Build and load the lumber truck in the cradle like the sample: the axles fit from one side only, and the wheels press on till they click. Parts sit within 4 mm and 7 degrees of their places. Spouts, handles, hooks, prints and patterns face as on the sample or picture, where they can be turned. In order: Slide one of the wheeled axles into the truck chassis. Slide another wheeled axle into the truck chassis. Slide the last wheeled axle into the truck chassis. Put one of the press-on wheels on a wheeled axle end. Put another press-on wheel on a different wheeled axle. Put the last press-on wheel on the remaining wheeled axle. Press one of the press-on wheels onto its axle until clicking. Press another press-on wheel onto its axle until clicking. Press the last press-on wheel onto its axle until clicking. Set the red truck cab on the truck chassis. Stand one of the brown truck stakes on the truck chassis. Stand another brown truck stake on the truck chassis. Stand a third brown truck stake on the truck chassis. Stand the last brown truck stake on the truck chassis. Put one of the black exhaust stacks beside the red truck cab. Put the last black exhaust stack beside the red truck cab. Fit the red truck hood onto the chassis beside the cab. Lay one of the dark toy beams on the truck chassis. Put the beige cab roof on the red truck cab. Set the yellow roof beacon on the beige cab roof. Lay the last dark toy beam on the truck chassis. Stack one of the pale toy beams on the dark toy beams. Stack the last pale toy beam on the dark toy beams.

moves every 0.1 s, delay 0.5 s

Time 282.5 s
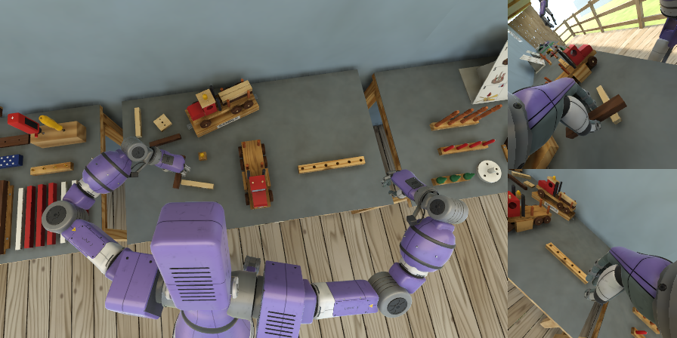C575 R617735297500600500465500594015t515532625i524562626m506561625r490541566e600720218 L429772321500600500401500514016t515469624i523439625m506439625r490457556e361717270

L509450502500499500500
L524455505500497500500
L540467509500495500500e519491526
L551482512499494500500e526493532
L555493513500494500500e530496533
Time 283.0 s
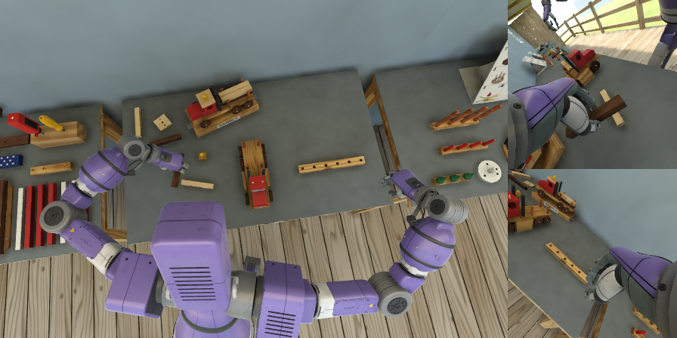C575 R617735297500600500465500594015t515532625i524562626m506561625r490541566e600720218 L430761321500600500401500514016t515469624i523439625m506439625r490457556e361715271

L557499512500494500500e534499533
L557500512500493499500e535499530
L557500512500493499500e539498529
L557500513501493499500e540497526
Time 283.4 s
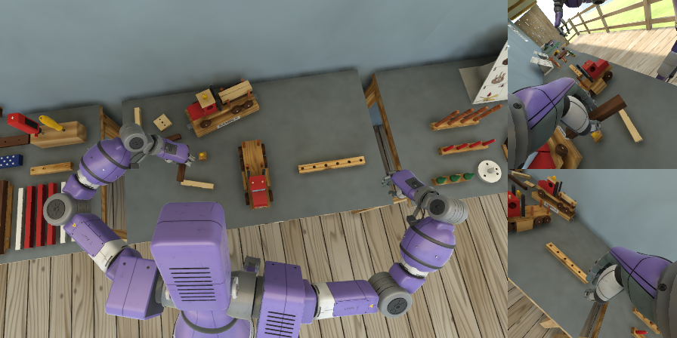C575 R617735297500600500465500594015t515532625i524562626m506561625r490541566e600719217 L447746325500600500400500507016t515470624i523439625m506439625r490457556e368711280

L557500513501493500500e543496524
L557501513501493500500e546496522
L556503513500494499500e546497518
L553507512500494499500
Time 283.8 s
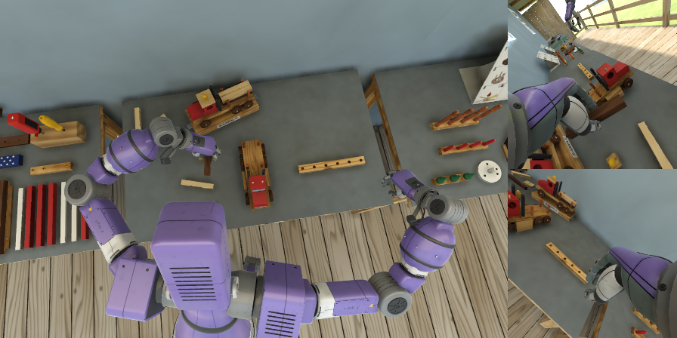C575 R617735297500600500465500594015t515532625i524562626m506561625r490541566e600720218 L471746330500600499400500498016t515470624i523439625m506439625r490457556e383710294

L535522508
L515538504501498500500
L502544502
L499540500
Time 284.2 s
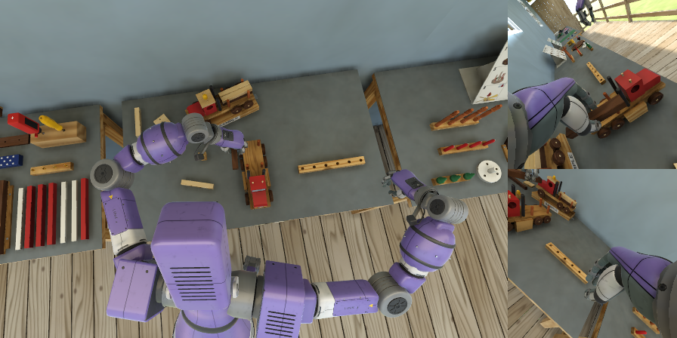C575 R617735297500600500465500594015t515532625i524562626m506561625r490541566e600720218 L491746335500600499401499489016t515469624i523439625m506439625r490457556e402708303

L499534500e498515498
L500526500e499510498
L500514500
L500506500
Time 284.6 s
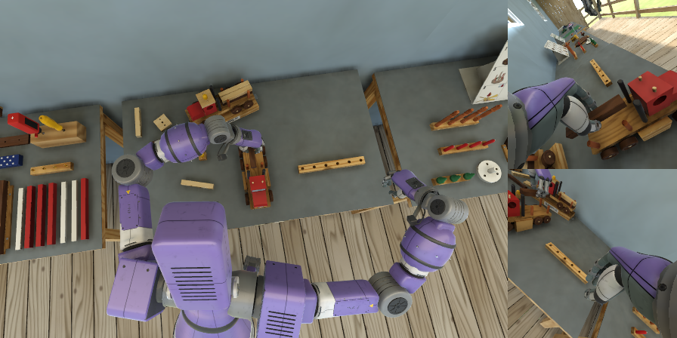C575 R617735297500600500465500594015t515532625i524562626m506561625r490541566e600720218 L501759338499600499401499486016t515469624i523439625m506439625r490457556e410714305

hold
hold
hold
hold
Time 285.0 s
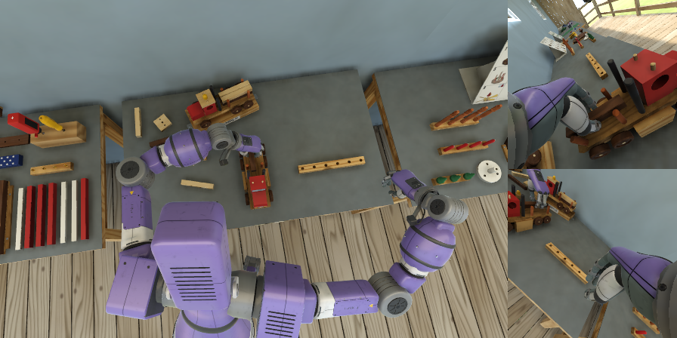C575 R617735297500600500465500594015t515532625i524562626m506561625r490541566e600719217 L501770337500600500401500486016t515470624i523439625m506439625r490457556e410719305

hold
L499501500
L498502500
L497504500499500500500
L497504500
L498505500499500499500
L499505500
L499504500
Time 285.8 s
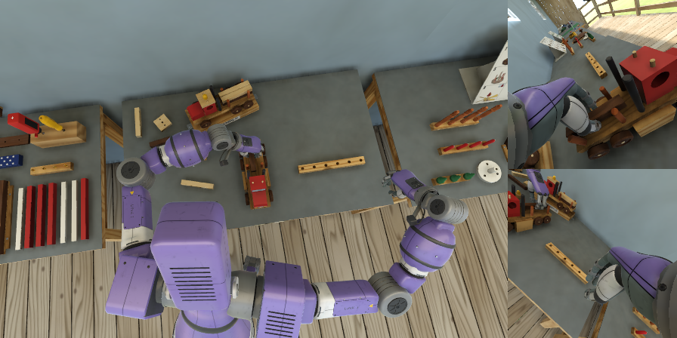C575 R617735297500600500465500594015t515532625i524562626m506561625r490541566e600720218 L500770338500600500401500486016t515470624i523439625m506439625r490457556e410720305

hold
hold
hold
hold
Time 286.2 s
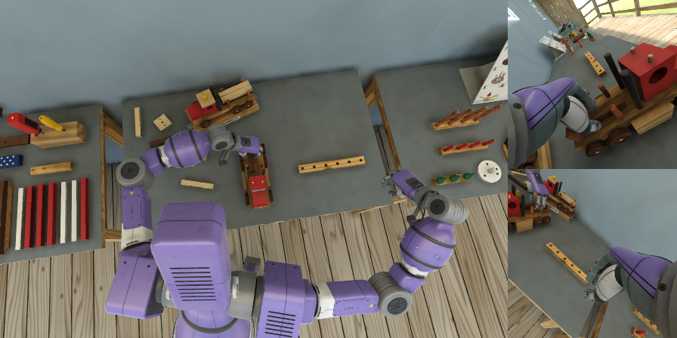C575 R617735297500600500465500594015t515532625i524562626m506561625r490541566e600720218 L500773337501600498401500486016t515470624i523439625m506439625r490457556e409721304

hold
Lt501489497i499505498m500505498
L501499500t499500500i500501500m500501500
Lt500501500i500499500m500499500
L500497500t500501500i500498500m500498500
L499489500t500501500i500498500m500498500
L499480500t500502500i500497500m500497500
L498470501500499500500t500507500i500492500m500492500r500501504
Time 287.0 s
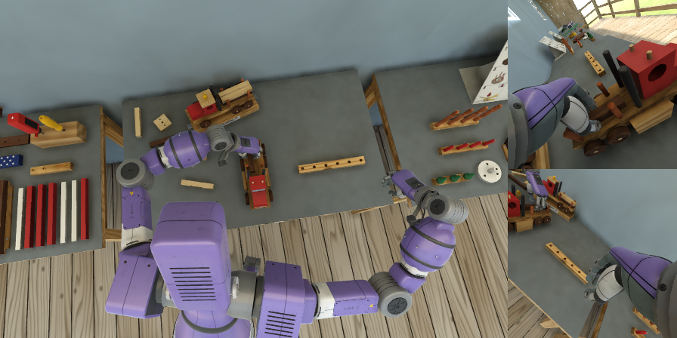C575 R617735297500600500465500594015t515532625i524562626m506561625r490541566e600720218 L499773338501600499401500486017t515471625i523438626m507438625r490457556e409721304

L494467503500497500500t500512500i500487500m500487500r500503506
L481471509500488500500t500516500i500484500m500484500r500503507e484480498
L467479515499479501500t500517500i500483500m500483500r500501505e472481493
L459483519500474500500t500515500i500485500m500485500r500500504e467484490
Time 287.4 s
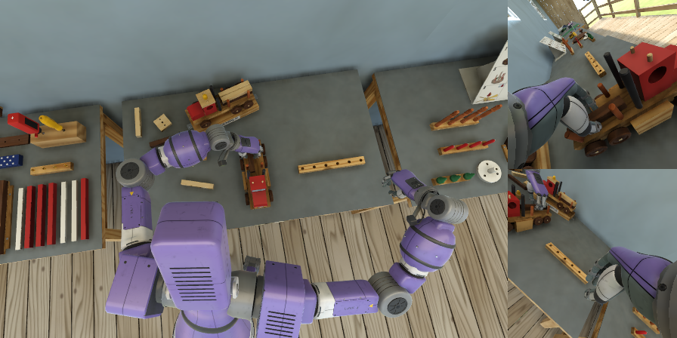C575 R617735297500600500465500594015t515532625i524562626m506561625r490541566e600720218 L499770338501600499401500486021t515472625i524436626m507436626r490457556e409719304

L459486519500474500500e470488489
L460486519500475500500e474489489
L460485519500475501500e476489488
L459486518500474501500e478489488
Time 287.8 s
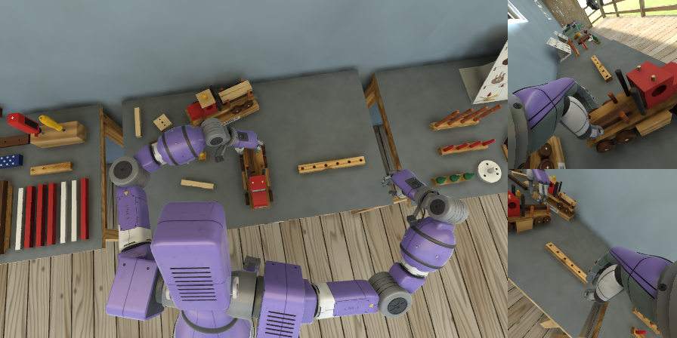C575 R617735297500600500465500594015t515532625i524562626m506561625r490541566e600720218 L494758340501600499403500474051t515486625i524421626m507420626r490460563e402712303

L459485519500474500500
L460489519500474500500
L460491519500474501500
L459498519500474501500
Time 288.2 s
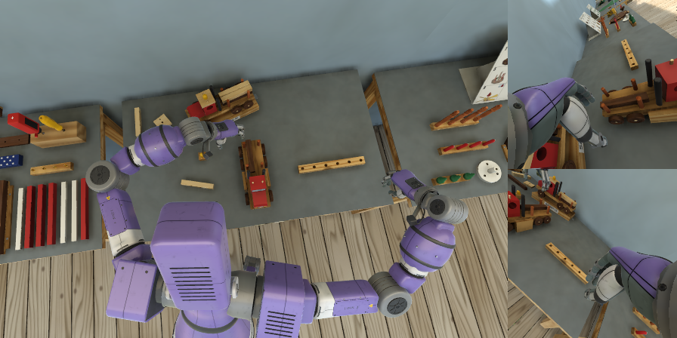C575 R617735297500600500465500594015t515532625i524562626m506561625r490541566e600720217 L477751348501600499419500441075t515498625i524409626m507408626r490460566e390707298

L459504519500474501500
L460514518500475500500e490501493
L459521519500474500500
L459526520500474501500
